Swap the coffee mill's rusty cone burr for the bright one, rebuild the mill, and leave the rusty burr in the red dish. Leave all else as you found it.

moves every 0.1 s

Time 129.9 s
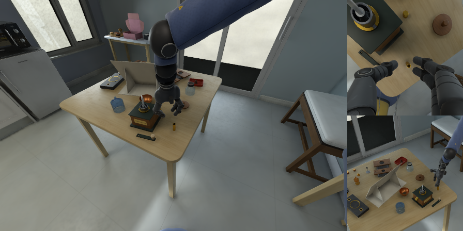C543 R497612372501598522592490539035t500471676i515528678m485531678e589472342

R513522492502503498500t500498500i500501500e500509507
R505519495t500496501e496510509
R502514498500501499500e497509508
R500506499
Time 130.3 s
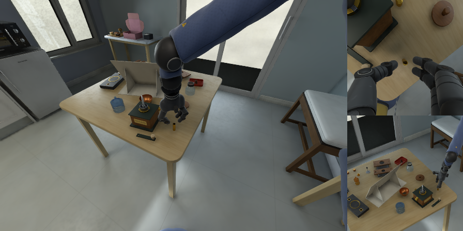C543 R501620370503597523593488536036t500470676i515528678m485529678e588475345

hold
hold
R499499499
hold
R499502499t500505500i500496500m500495500
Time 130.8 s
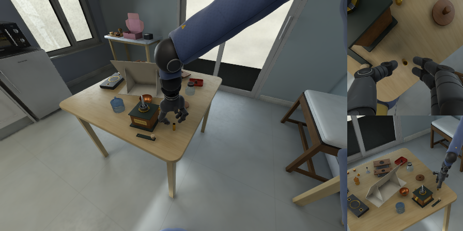C543 R501621370503597523593488536036t500470677i515528678m485529678e587475345

R500508499
R500515499t500501500i500500501m500499500
R500519500500501500500t500503499i500498499m500498499
R499517500t500501500i500498500m500499500
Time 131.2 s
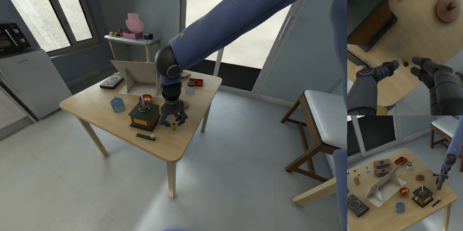C543 R501627370504597523593488535030t500473676i515526678m485526678e586479348

R499513499t500504499i500497499m500497499
R500508499t500506498i500495499m500495499
Rt500509497i500494498m500493498
Rt500498501i500501501m500501501
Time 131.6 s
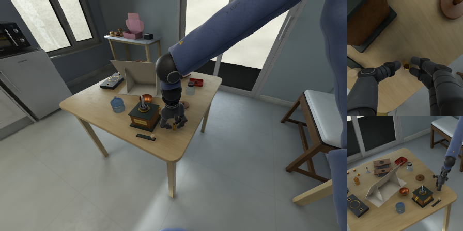C543 R501631370504597523593488535022t500478675i515522677m485522677e585482350

Rt500499502i500499501m500500501
Rt500500503i500499502m500499502
Rt500503501i500496501m500497501
Rt500505500i500495500m500496500
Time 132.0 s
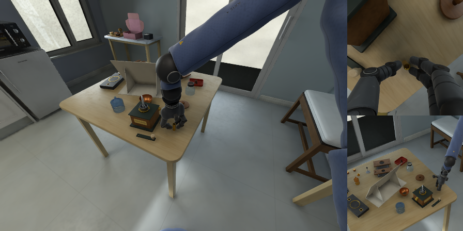C543 R501631370504597523593488535017t500481677i515519678m485520678e585482350

Rt500506500i500494500m500495500
Ri500494500m500495500
Rt500505500i500495500m500495500
Rt500505500i500494500m500495500
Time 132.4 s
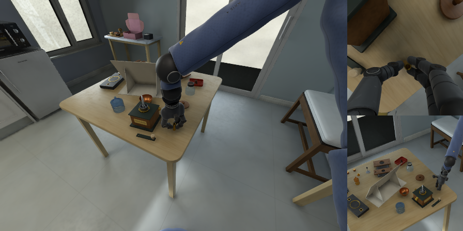C543 R501631370503597523593488535006t500486677i515514679m485514678e585482350

R499499499t500501500i500499500m500495500
Rm500495500
Rt500505498i500496498m500497499
Rt500509496i500493497m500496497
